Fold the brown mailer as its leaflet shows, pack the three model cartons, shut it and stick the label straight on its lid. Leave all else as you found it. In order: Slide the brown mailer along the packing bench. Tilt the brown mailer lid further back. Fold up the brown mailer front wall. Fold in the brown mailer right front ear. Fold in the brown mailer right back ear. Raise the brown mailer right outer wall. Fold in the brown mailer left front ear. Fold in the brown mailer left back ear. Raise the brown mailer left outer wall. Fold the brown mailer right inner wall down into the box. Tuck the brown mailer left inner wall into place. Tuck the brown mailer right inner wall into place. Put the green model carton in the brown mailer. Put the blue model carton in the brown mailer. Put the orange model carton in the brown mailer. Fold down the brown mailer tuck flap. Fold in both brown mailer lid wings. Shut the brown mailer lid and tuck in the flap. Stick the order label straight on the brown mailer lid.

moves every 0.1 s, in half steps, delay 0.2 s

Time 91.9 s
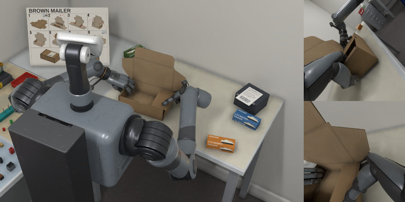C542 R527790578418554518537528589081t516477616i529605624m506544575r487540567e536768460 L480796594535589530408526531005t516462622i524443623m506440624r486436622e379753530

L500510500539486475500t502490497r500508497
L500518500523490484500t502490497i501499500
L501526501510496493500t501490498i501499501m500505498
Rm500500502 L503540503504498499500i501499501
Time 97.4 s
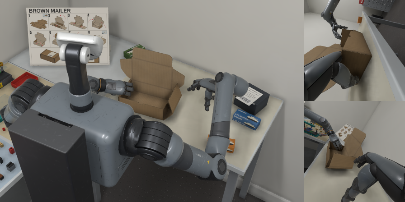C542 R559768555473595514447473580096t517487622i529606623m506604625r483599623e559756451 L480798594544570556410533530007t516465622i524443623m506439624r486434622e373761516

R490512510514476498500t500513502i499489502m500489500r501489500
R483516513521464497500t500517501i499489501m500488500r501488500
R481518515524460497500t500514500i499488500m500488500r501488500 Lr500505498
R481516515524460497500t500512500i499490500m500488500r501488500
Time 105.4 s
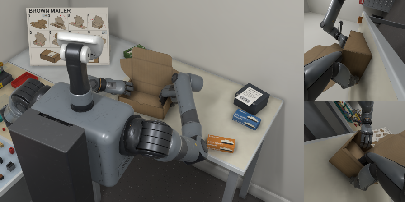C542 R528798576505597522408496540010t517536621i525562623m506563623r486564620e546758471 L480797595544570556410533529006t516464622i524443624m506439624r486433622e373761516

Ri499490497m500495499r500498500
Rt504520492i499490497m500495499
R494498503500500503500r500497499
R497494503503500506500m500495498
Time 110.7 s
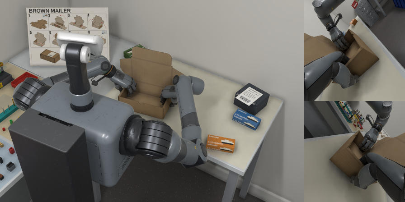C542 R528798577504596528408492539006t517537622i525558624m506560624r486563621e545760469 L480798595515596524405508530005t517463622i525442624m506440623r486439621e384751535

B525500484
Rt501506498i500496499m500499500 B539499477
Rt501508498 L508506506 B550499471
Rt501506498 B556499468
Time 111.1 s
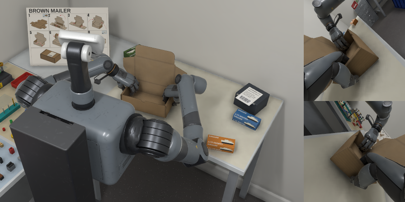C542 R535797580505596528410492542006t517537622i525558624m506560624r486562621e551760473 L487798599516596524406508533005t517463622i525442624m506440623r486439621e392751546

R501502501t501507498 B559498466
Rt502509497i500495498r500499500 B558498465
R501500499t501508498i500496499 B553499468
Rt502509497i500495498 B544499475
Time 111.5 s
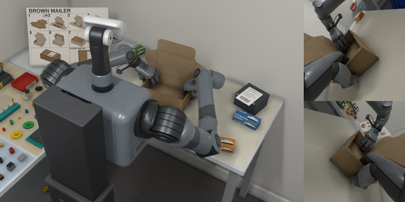C542 R557798591507596527414492550006t517536623i524558624m506560624r486562621e561760482 L511798615518596522409508541005t517463622i525442624m506440623r486439621e409751567

Rt502511496r500499500 B533499480
Rt501509497 Lt501488495i500505498m500502500 B519500487
R494496497t502511496i500494498
Rr500498500 L494500497
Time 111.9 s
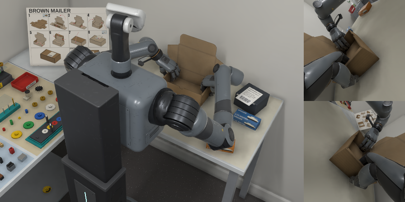C542 R579798599509596526418492557006t517537623i524558624m506560624r486562621e573759490 L535798627520596520413508549005t517463622i525442624m506440623r486439621e428751587

Rt502512496i499493498m500498500
R499498501
Rt501508498i500495499m500499500
Rt501507498 Lt502490497
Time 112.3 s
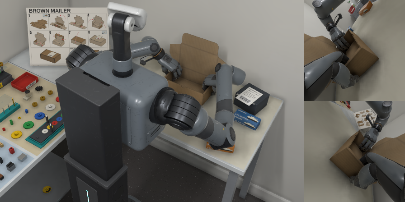C542 R580798599509596527418492557006t517537623i524558624m506560624r486561621e574760491 L536798627520596521413508549005t516463622i525442623m506440624r486439621e430751589

Lt502489496
Rt501508497
Lt501492498i500503499m500501500r500501500
Lt501493498
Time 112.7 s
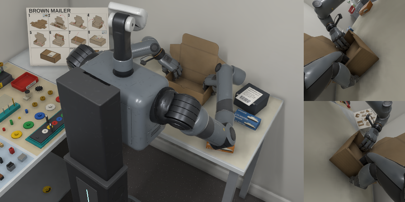C542 R580798600509596527418492557006t517536623i524558624m506560625r486561621e574759491 L536798627520596521413508549005t516463622i525442623m506440624r486439621e430751589

R497500497 L497500497
R489500494 L489500494
R478500488 L479500489
R465498480 L467500482
R457498474 L457500474500502500500
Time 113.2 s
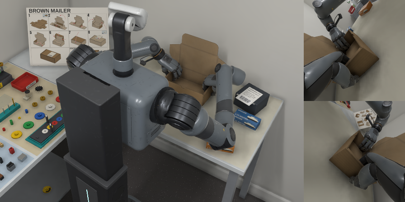C542 R579798599509596526418492557006t517536623i524557624m506560625r486561621e574760490 L536798627520596521413508549006t516463622i525442623m506440624r486439621e429751588

R453500473500502500500 L453500473
R457500474 L458500476t501491497i500505499m500502499
R467500482 L469500485t501493498i500503499m500501499
R479500489t501505499i500497499 L482500489t501496499i500502500m500501500
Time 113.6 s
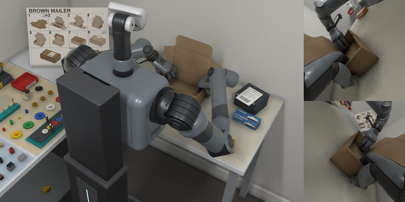C542 R571798594510596527419492558006t517536623i524557624m506560625r486561621e571764484 L527798622520596521414508550006t516463622i525442623m506440624r486439621e420751585

Rt500501500i500499500r500499500 L493502495t500499500i500500499m500500501r500501500
Rt500499500i500501500m500501500r500501500 Lt500501500i500499500m500499500r500499500
Rt500499500i500502500m500502500r500502500 L500500500t500501500i500498500m500498500r500498500
Rt500498500i500503500m500503500r500503500 Lt500502500i500498500m500497500r500497500
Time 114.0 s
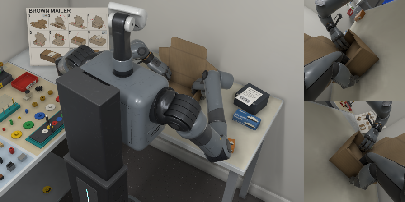C542 R566798591510596527419492558007t517535623i524557624m506560625r486561621e570766481 L522798620521596520414508550007t516464622i525442624m506440625r486439621e415750583

Rt500498500i500503500m500503500r500503500 Lt500502500i500497500m500497500r500497500
Rt500493500i501508500m500507500r499507500 Lt500508500i501492500m500492500r499492500
Rt500491500i501510500m500508500r499507500 Lt500509501i501492501
Rt500492500 Lt501508501i501494501
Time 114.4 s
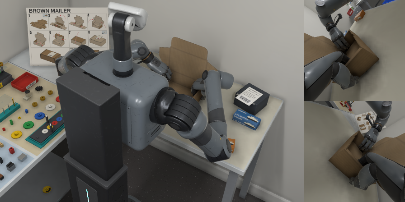C542 R566798591510596527419492558012t516533623i525560624m506563625r486564621e570766481 L522798620520596520414508550012t516466623i525439624m506437625r486436621e415750583

Lt501505501i500497501m500498500
Li500498500
hold
L500500500t500501500i500499500
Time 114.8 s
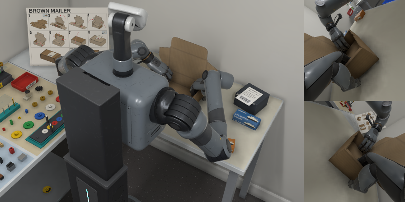C542 R566798591510596527419492558030t516524623i526570624m506570625r485571621e570766481 L522798620520596520414508550028t517475624i526431625m506430625r485429621e415750583

hold
R500492497 L500492500
R502470496 L502470496
R500450494t501495500i500505500m500505500r500505500 L503448494t500504500i500496500m500496500r500496500
R499440493t500494500 L502438493t500506500i500495500m500495500r500495500
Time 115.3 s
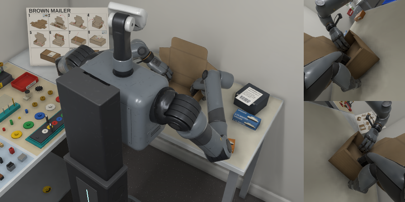C542 R566796591509596526419492558030t516524623i526570624m506571625r485571621e570766481 L522797620520596520414508550031t517477624i526429625m506430625r485429621e415750583

R498436489500502500500 L496434490t500504500i500497500m500497500r500497499
R497428479500504500500t500492500i501507500m500507500r499507500 L485428487499498501500t500507500i501494500m500493500r499494499
R497428465500508500500t500489500i501511500m500511500r499511500 L469428485497492500500t500511500i501489500m500489500r499489500
R502440449500516503500e500508467 L453438481496484498500m500490500
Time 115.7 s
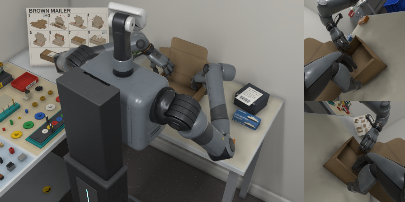C542 R566783589510596527420492559041t516518623i526575624m506576625r485576621e573764481 L522783618520596520414508550040t517482624i526425625m506425625r485425621e413747585

R506456448498518504500e493510463 L448456482496482498500m500494500
R506476465498512504500e497506476 L466476490497488500500t500503500
R503492486 L487492498
L499500501
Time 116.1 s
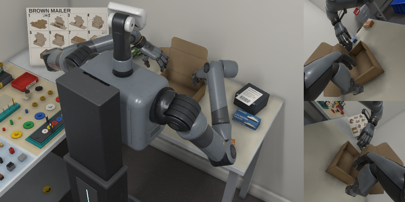C542 R566771579511596525426491567061t516508623i527586625m506586625r484586621e573765474 L512771614519596520409510540061t517492624i527415625m506414625r484414621e403741583

hold
R500500500
R499498499
hold
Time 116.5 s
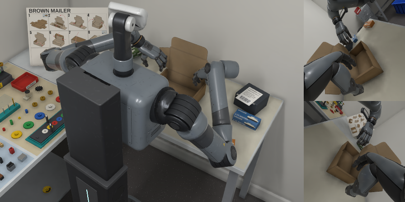C542 R567771578510596525427490568062t516508623i527586624m506586625r484586621e573765473 L512771614518596520409509539062t517493624i527414625m506414625r484414621e401740582

hold
R500498500 L499500501
hold
hold
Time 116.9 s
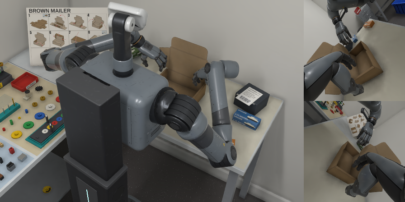C542 R567771578510596525427490568062t516508623i527586624m506586625r484586621e573765473 L512771614518596520409509540062t517493624i527414625m506414625r484414621e401740582

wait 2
Li500499500
Lt500503500i500495501m500497500r500503499
Lt500510500i501491501m500491501r502519492
Lt500516499i501485499m500484500r503540474
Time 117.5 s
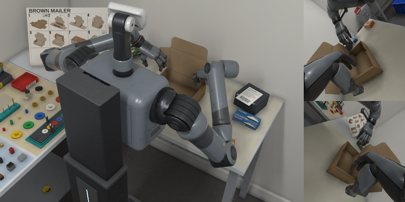C542 R567771578510596525427490567062t516508623i527586624m506586625r484586621e573765473 L512771614518596520409509540062t517493624i527414625m506414625r484414621e401740582

Lt500516498i501485498m500483500r503538456
Li501490498m500488499r501523456
hold
hold
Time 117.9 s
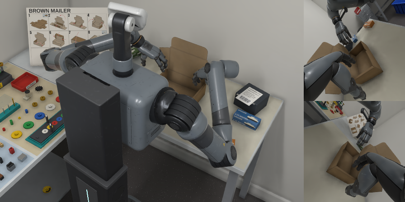C542 R567771578510596525427490567062t516508623i527586624m506586625r484586621e573765473 L512771614518596520409509540093t516508623i529398624m506399625r487453594e401740582

Lr500500497
Rt500499500i500501500
Rt500496501i500505501m500503500r500496499
Rt500489501i501512501m500509501r502480492
Rt501484499i501513500m500516500r503459473
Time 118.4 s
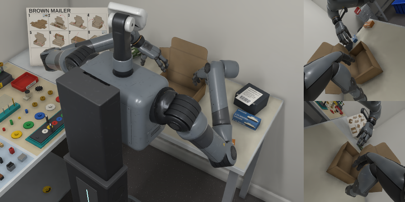C542 R567771578510596525427490567062t516508623i527586624m506586625r484586621e573765473 L512771614518596520409509540096t516513622i529394623m506393624r487460567e401740582

Rt501484498i501511499m500517500r503462456
Ri501508498m500512499r501478456
Ri501505499
Rr500499490
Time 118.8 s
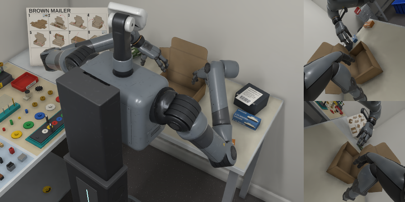C542 R567771578510596525427490567093t517492623i529601625m506601625r487546594e573765473 L512771614518596520409509540096t516513622i529394623m506393624r487459567e401740582

Rr500500497
R512502492501510499500t500504501i500495501m500495500 L486500508500490500500t500496501i499508501m500505500
R541506470504530499500t500510502i499489501m500490500 L452504534498470504500t500491502i499514501m500510500
R564508451504546499500t500513502i499486501m500488500 L427506554498452507500t500490501i499514501m500512500
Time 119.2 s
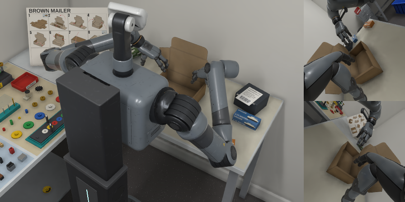C542 R567771578510596525427490567096t517487622i529605624m506607625r487540567e573765473 L512771614518596520409509540096t516513622i529394623m506393624r487459567e401740582

R576508443504554499500t500512501i499489500m500488500 L429506555498444507500t500488500i499511500m500512500
R574508445506556500500i500496500m500489500e461518441 L443504550498442507500t500489500i500505500m500511500
R573512449507554502500i500496500m500495500e454520447 L459504544495442507500t500495500i500503500m500505500
R568516453507554505500t499504498i500497500m500496500e452518457 L467504541495444507500t500498500m500501500
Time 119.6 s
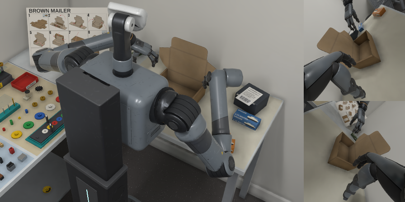C542 R579772569518595523450489586077t517499625i528591625m506594624r487540567e570768461 L499772624508597522401506510076t517501624i527410625m506406624r487459567e393738576

R561522457510552510500t499498500m500497500e447518467 L476506542495444507500t500494500i500504500m500501500r500500499
R554524461511552515500t500499500i500500499m500499500 L478504544496444504500t500499500i500500499m500501500r500501500
R551526464512552516500t501500500i500501500 L481504545496442504500t500494500i500503500m500504500r500500499
R550526462512552516500t500507500i500498500m500498500r500500499 L483504546494442505500t500501500i500499500m500502500r500500501
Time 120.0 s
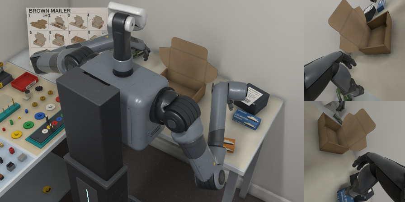C542 R594775559522595521488482598066t517504624i527587625m506587625r487540567e559772452 L491773633495598519405501468065t517494624i527414625m506411624r487459567e393739574

R550528462511550515500t500499499i500499500m500499500r500499500 L487504548494444503500
R551528464511550515500t500502500r500500501 L491504549493444501500t500502500
R551526464512550516500t500501500m500501500r500500501 L492504551493444501500
R542522469509544513500e464508509 L495504551493444501500
